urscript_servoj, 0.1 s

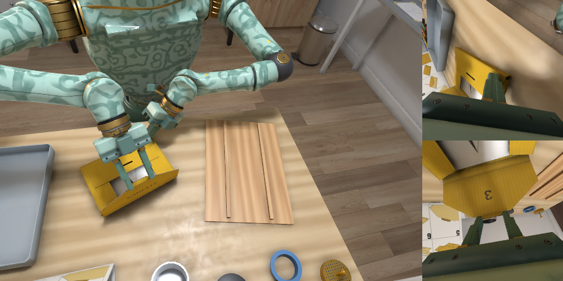R joints 126 50 -111 125 76 -75 99, 580 -179 919, 66 11 -74, -16 99 0, 43. L joints 93 17 -98 120 67 -56 138, 398 -118 812, 12 -67 -73, -12 72 -68, 0. Torso joints 186. Base. Camera 876 -203 1479, -48 33 -81, 43 90 11
servoj([2.1926, 0.8683, -1.9354, 2.1850, 1.3278, -1.3033, 1.7209]) # right
rq_move(156) # right
servoj([1.6291, 0.3001, -1.7066, 2.0897, 1.1677, -0.9801, 2.4027]) # left
rq_move(255) # left
set_torso([0.186])
set_base([0.000, 0.000, 0.0000])

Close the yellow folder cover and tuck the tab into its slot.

servoj([2.1224, 0.8054, -1.9201, 2.0370, 1.2885, -1.2208, 1.6375]) # right
rq_move(175) # right
servoj([1.6253, 0.2865, -1.7189, 2.0710, 1.1781, -0.9828, 2.3956]) # left
set_base([0.000, 0.000, -0.0001])
